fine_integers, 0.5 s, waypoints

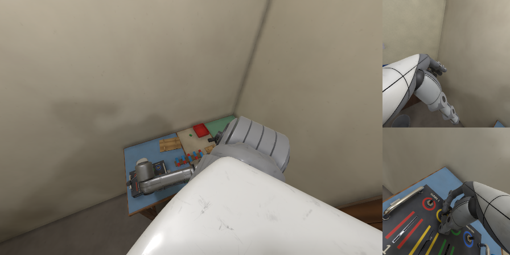R 517 -193 47, 0 0 -100, 91 -41 0, 0, tips 18 38 123, 25 60 124, 7 48 71, -11 45 63. L 280 418 756, 50 -55 -67, -80 -60 -11, 104, tips 9 10 133, 25 -112 135, 7 -113 135, -11 -113 131. Base. Head -58 47. Camera 94 -66 822, 36 -57 -74, -84 -54 0
51682,-19349,4690,26375,17052,0,0,1755,3804,12280,2535,5953,12362,705,4755,7135,-1073,4537,6337,28019,41835,75639,23353,-12410,11092,10370,876,994,13308,2488,-11245,13485,650,-11255,13532,-1133,-11314,13132,0,0,0,-10036,8281

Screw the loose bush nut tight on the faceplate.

51694,-19136,4491,28745,12711,17,0,2042,5995,11260,2283,4338,11346,706,4859,6922,-1073,4631,6209,28073,41845,75624,23347,-12410,11101,10370,877,989,13310,2488,-11248,13484,650,-11252,13532,-1133,-11314,13132,2,1,0,-10033,8281
